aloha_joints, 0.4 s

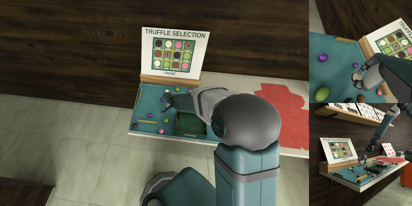R joints -65 38 110 -6 -12, 293 526 100, 12 -2 -99, 26 96 1, 12, tips 15 28 124, 15 67 126, 7 44 65. Torso joints 710. Base. Head 55 58. Camera -20 229 797, 30 43 -85, 82 -57 0
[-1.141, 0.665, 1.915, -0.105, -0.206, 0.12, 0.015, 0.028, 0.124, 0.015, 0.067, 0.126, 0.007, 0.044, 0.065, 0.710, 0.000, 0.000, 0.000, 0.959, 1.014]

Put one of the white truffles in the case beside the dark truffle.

[-0.984, 0.594, 2.113, -0.226, -0.210, 0.00, 0.016, 0.036, 0.123, 0.016, 0.060, 0.124, 0.007, 0.044, 0.065, 0.710, 0.000, 0.000, 0.000, 0.957, 1.014]
